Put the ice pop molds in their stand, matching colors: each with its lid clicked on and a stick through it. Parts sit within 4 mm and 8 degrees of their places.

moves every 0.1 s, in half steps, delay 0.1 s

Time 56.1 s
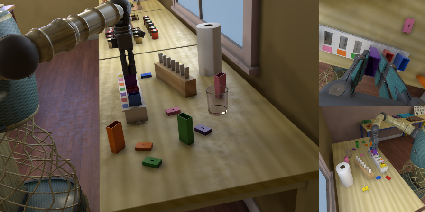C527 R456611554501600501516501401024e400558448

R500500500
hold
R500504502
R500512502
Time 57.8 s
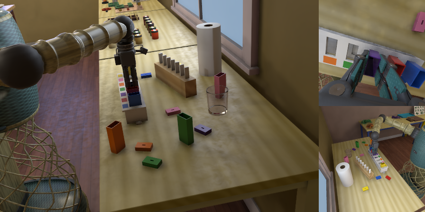C527 R457628554501600501515501401024e402565447

hold
R500500500
hold
hold
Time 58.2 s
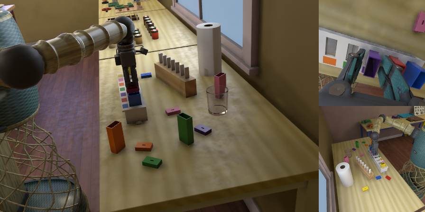C527 R457629554500600501515501401043e402565447

hold
hold
hold
R500498502
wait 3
R499482502e500500500
R500462502
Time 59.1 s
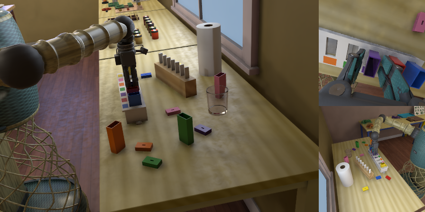C527 R457628554500600501515501401043e402565447

R499444496500502500500
R498434490500508498500
R495446479500520500500
R494468465498532500500
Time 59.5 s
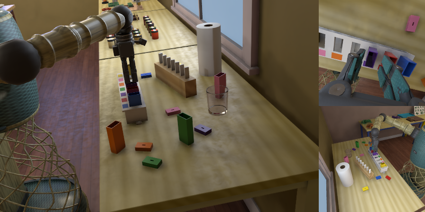C527 R457617553501600501513501401043e400561447

R494486456498536500500
R494490456500536500500
R492490459500538500500
R492492459500538500500e469506472
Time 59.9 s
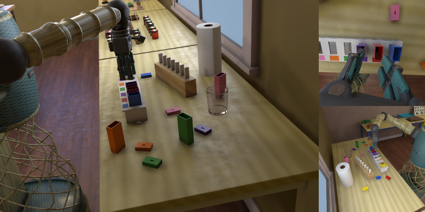C527 R455612544501600501487501401043e393559441

R492494459500536500500e469506474
R494496456498536500500e469504474
R492496457498538500500e469506474
R492496459500538500500
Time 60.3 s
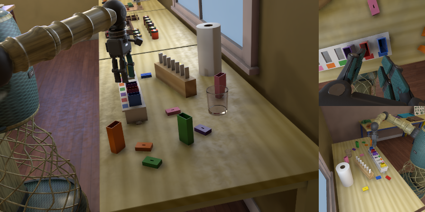C527 R454611534501600500456501410043e385560434

R492496459500536500500
R492498459500536500500
R494498458500536500500
R492498459499536502500
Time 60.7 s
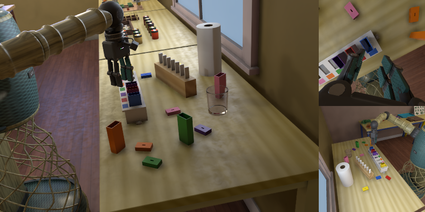C527 R452610524501600500432501427043e377561428

R492500457499538502500
R492500459500538500500
R492498459500536498500
R492500457498536500500
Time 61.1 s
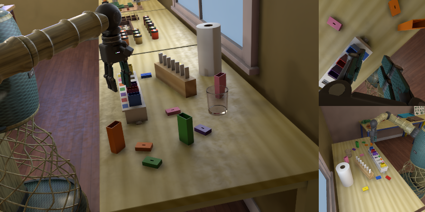C527 R450610514501600500414501449043e370563424

R492502459498536500500
R494502458500536500500
R492500459500536500500e471520482
R492502459500538500500
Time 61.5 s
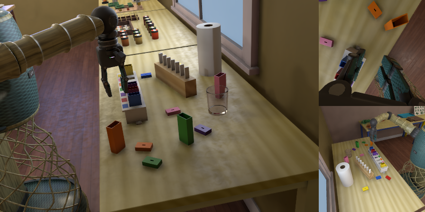C527 R449611506500600500404500471043e365565421

R492504459500538500500
R492504459498536500500
R492504457498536500500
R494504458500536500500
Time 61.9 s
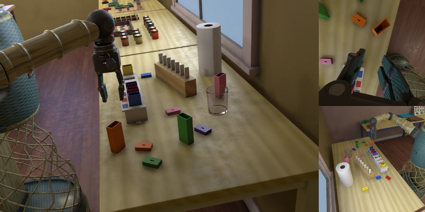C527 R447612496500600500400500500043e358568417

R494506458500538500500
R492508459500538500500
R492508459500536500500
R492510459498536500500
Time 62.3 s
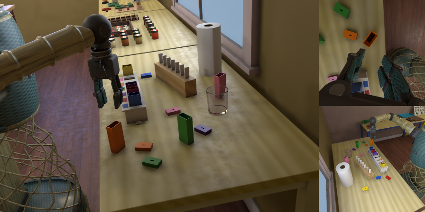C527 R446613485500600501405500532043e349572414

R492516459498536500500
R493522463500534500500
R494522475500522500500
R498518490
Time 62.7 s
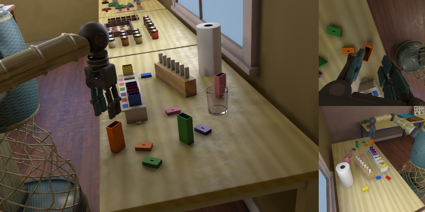C527 R444617477500600501415499553043e345575412

R500510500498502499500
hold
R498498500500500500500
hold
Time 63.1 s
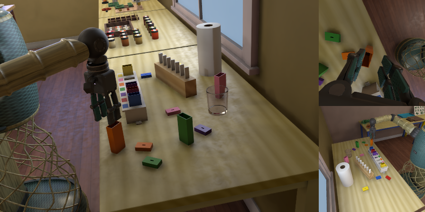C527 R444620476500600500418500557043e344576411

R500500502
R506502501
R512504499
R516506498502498500500
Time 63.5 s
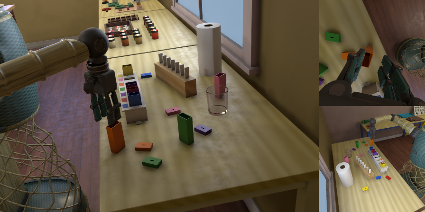C527 R445620475500600500418500557043e344576412

R516506498
R508508500
R502514501
R499526502
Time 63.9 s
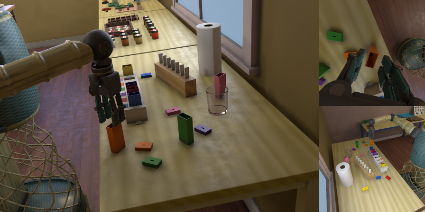C527 R448622475500600501417500556043e346576412

R499536502500500498500
R500532500
R500522500
hold
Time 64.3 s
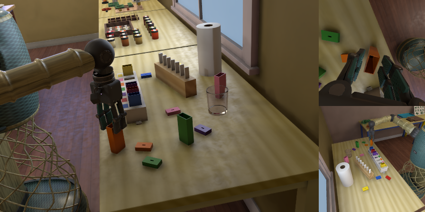C527 R448628475501600501417500556043e345577412

R499502502
R500500502500500500478
R500500500
hold
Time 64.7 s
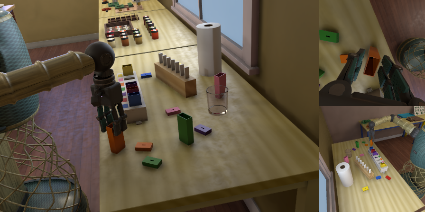C527 R448630475501600501417500556041e345577412

hold
hold
R499498502500500500495
hold
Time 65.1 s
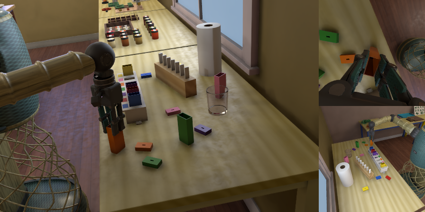C527 R447630475501600501417500556024e345578411

hold
hold
R500482502
R501464506498496500500
R501442522498486500500
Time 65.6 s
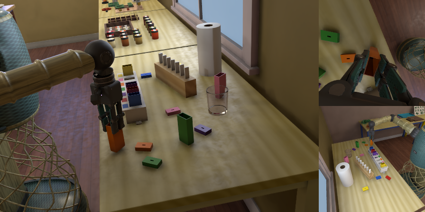C527 R448627475501600501417500556024e345577412

R501430541500478500500e525478511
R502436553500470500500e532476513
R503450557500464500500e537474516
R504460559500464500500e539476517
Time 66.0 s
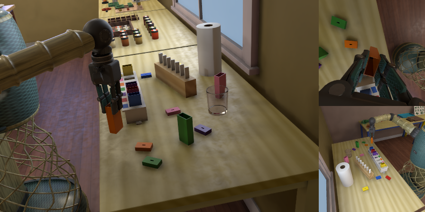C527 R448613486501600500406501535024e352571415

R504466559500464500500
R502470561500464502500
R502474561500464502500
R502476559500462500500
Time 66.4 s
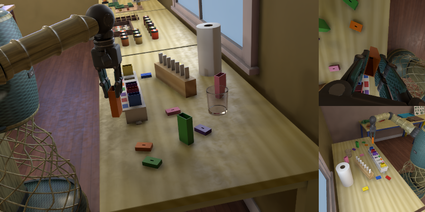C527 R449607497500600500401500512024e358567418

R502478559502464500500
R502480559502464500500
R504482559500464500500
R504484559500464500500
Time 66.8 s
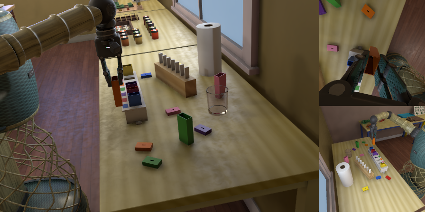C527 R449602511500600501402500480024e368560424

R504486561500464500500
R502486559502464500500
R502488559502464500500e537490526
R502490559500464500500e542492529
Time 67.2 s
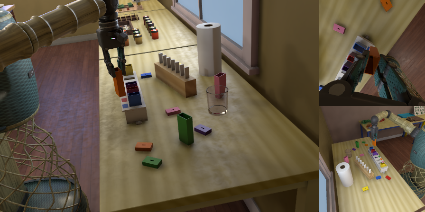C527 R450599523501600501410501457024e375557428

R504490559500464500500
R504492559500464500500
R502492559500464500500
R502494559500464500500
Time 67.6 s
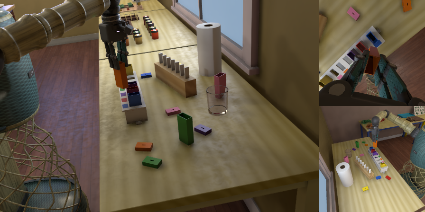C527 R450597536500600500425501433024e384554435

R502496559502464500500
R502498559502464500500
R502498559500464500500
R504500559500462500500
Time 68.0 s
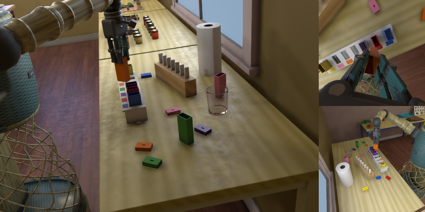C527 R451596550500600501450501414024e394550445

R504502559500462500500e540502538
R502504559500464500500
R502506559502464500500
R502510559502464500500
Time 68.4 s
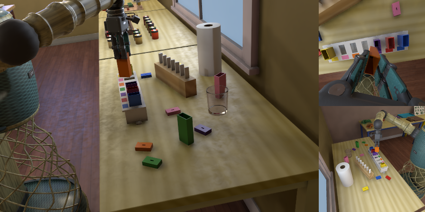C527 R452597562500600501473501404024e401550452

R502514559500464500500
R504522559500464500500
R503528557500466500500
R501542549502470500500
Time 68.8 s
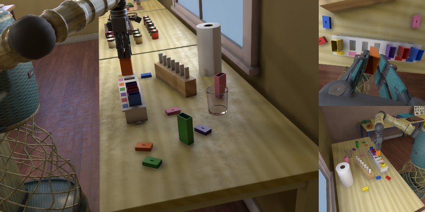C527 R452601575500600501501501400024e409551461

R500550537502476500500
R501544520500486500500e520528514
R500526508
R499512502
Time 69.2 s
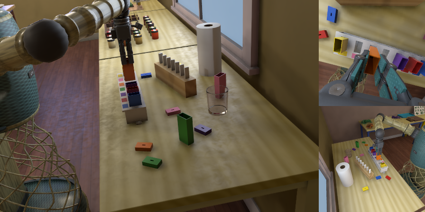C527 R453610582499600501515501401024e415555467

hold
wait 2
R500502500
R500506500
R500512500
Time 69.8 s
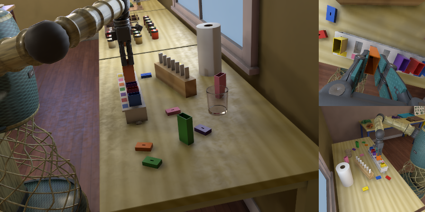C527 R453612582500600501515501401024e415556467

R500518500
R500530500
R500542500
R500550500
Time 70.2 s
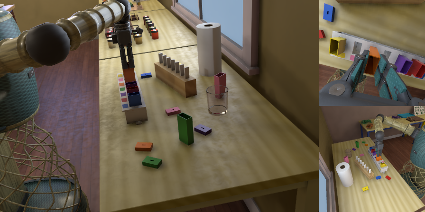C527 R453616582500600501515501401024e416558467

R498548500
R498536500
R500520500
R500508502
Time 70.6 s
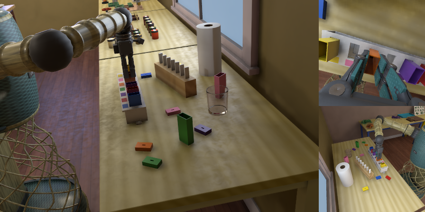C527 R453626582500600501515501401024e417562467

hold
hold
R500502500
R500502500500500500519
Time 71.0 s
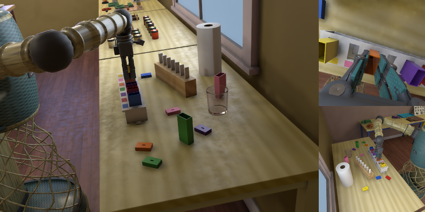C527 R453627582500600501515501401024e417563467

hold
hold
hold
hold
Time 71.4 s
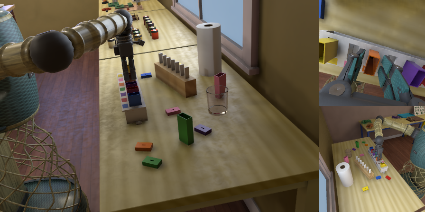C527 R453627582500600501515501401043e417563467

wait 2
R502482500
R506464499500504500500
R519456495500516500500
R535456492500528500500e497484503
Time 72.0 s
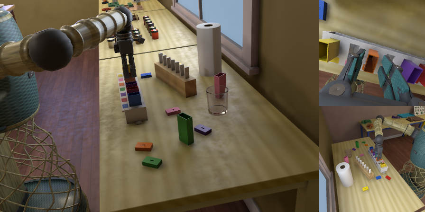C527 R453623581500600501514501401043e417561467

R544462487500534500500e499488504
R544472487500536500500
R544478487500536500500
R546482487498538500500
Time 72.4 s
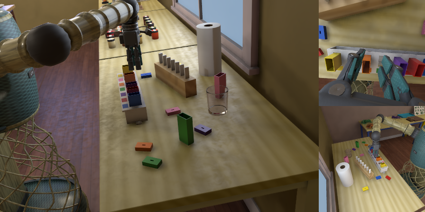C527 R463614578499600501486501401043e416557468

R546486487498538499500
R545486489500536498500
R545486489500536498500
R546488487500536500500
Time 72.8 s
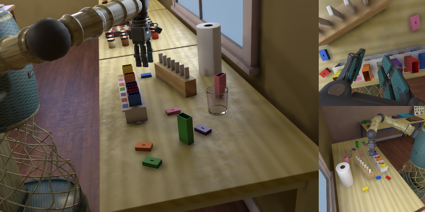C527 R472611576499600501462500407043e416555470

R546492487500536500500
R546492487500536498500
R544492487500536498500
R544492487500536498500
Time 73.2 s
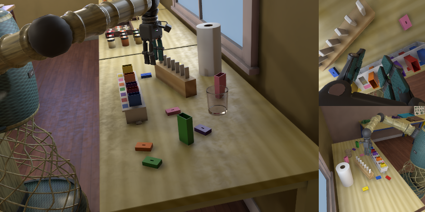C527 R483609573499600501438500422043e417553472

R546494487500536498500e510504514
R546494487500538500500e510502516
R544496487498538500500e508496517
R544496487498536499500
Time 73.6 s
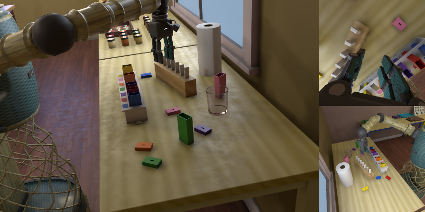C527 R494608569499600501416500446043e420553476

R545496489500536498500
R546496487500536498500
R546498487500536498500
R544498487500536498500
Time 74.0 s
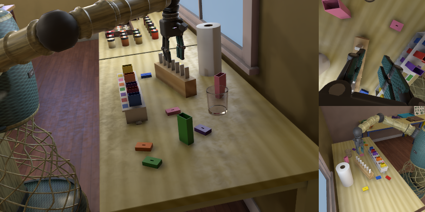C527 R504607566500600500404500471043e422552480

R544500487500536498500
R544500487500536500500
R545502489500536500500
R546502487500536498500
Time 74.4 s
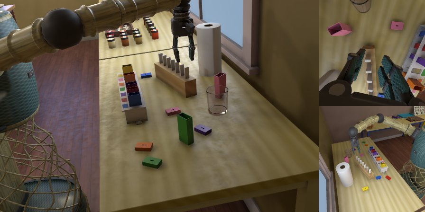C527 R513607564499600501400499495043e423552484

R546502487498536499500
R544502487498536499500
R545506489500536498500
R545506489500536498500
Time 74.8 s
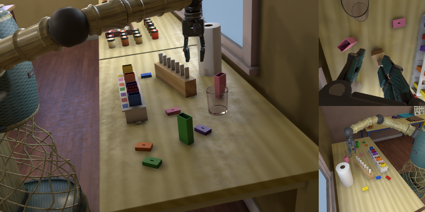C527 R523608561499600500403499523043e426553491

R546508487500538498500
R544510487500536498500
R544514487500536498500
R544520487500536498500
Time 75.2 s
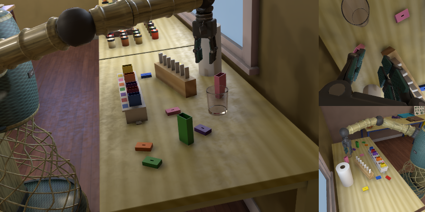C527 R535610558500600501415499552043e431556500

R542530488500534500500
R537536491498528500500
R521534495498516499500
R508522500500506498500
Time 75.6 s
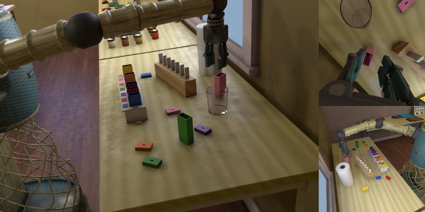C527 R543616555499600501428499570043e434560507

R500510498500502498500
hold
hold
hold
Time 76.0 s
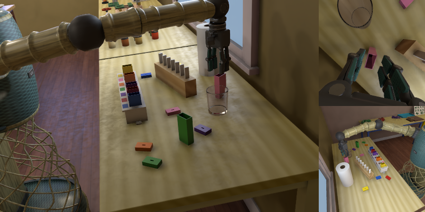C527 R544619555500600500431500572043e434562507

R505504505500498500500
R511512510501496498500
R508516508
R502514501
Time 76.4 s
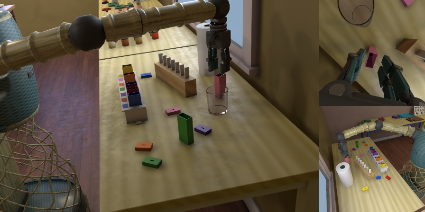C527 R545621556500600501430500571043e435563508

R498524500
R498536500
R500536500
R500524500
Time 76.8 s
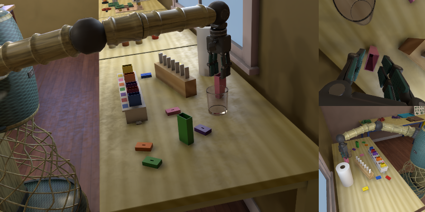C527 R545626556501600501429500571043e435565508

R500510500
hold
hold
R499498502500500500478
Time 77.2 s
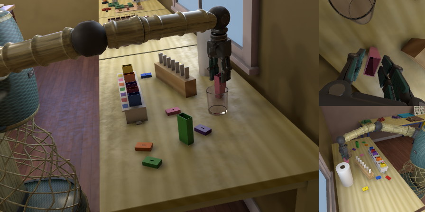C527 R546630556501600501429500571043e435567507

hold
hold
R500500500
hold
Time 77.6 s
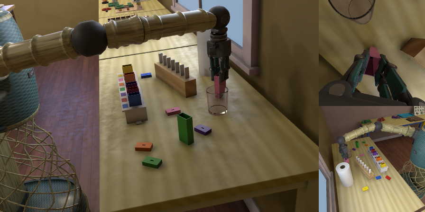C527 R546629556501600501429500571024e435567507

R500500500500500500495
hold
hold
R500482500
R498462500
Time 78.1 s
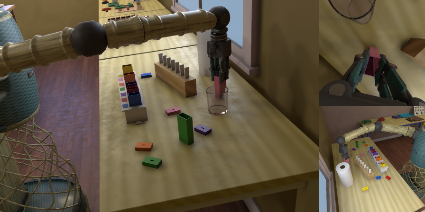C527 R546629556501600501429500571024e435567508

R493430504500496500500
R487410507500490500500
R476404512500482500500
R462414515500472502500
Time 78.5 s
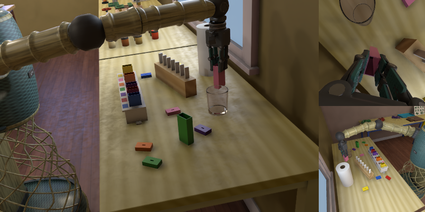C527 R544613557501600501426500567024e433558507

R455428517499466502500
R453444519500464502500
R453458519500464502500
R451464520500464502500
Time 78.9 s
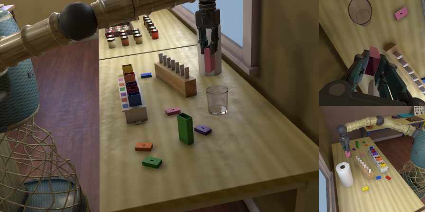C527 R535600561501600501413500549024e430551502

R452472522500464502500
R451474520500464500500
R451478520500464500500
R451482520500462502500
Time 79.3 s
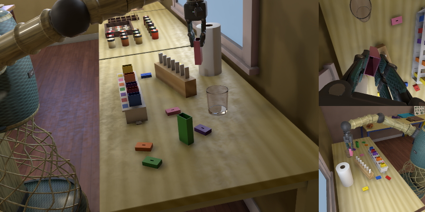C527 R524593565501600501403501523024e426546496

R452486522500462502500
R452488522500464502500
R451488520500464502500
R451490520500464502500
